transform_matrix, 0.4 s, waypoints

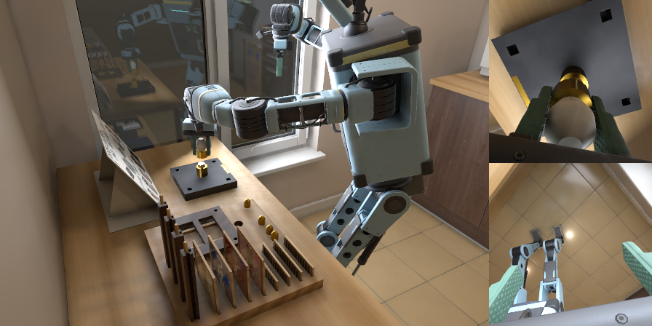R 300 -279 346, 0 0 -100, 0 -100 0, 110. L 567 57 132, -1 1 -100, 100 -2 -1, 40. Base. Camera 278 1229 757, 10 -87 -49, -99 -11 -1
right matrix: 1.000 -0.001 -0.002 0.300 -0.001 -1.000 0.000 -0.279 -0.002 0.000 -1.000 0.346; gripper: 0.110
left matrix: 0.018 1.000 -0.005 0.567 1.000 -0.018 0.010 0.057 0.010 -0.005 -1.000 0.132; gripper: 0.040
base: 0.000 0.000 0.000

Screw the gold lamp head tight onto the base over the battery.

right matrix: 1.000 0.000 0.001 0.300 0.000 -1.000 0.000 -0.279 0.001 0.000 -1.000 0.347
left matrix: -0.007 1.000 0.001 0.572 1.000 0.007 0.006 0.051 0.006 0.001 -1.000 0.111; gripper: 0.031
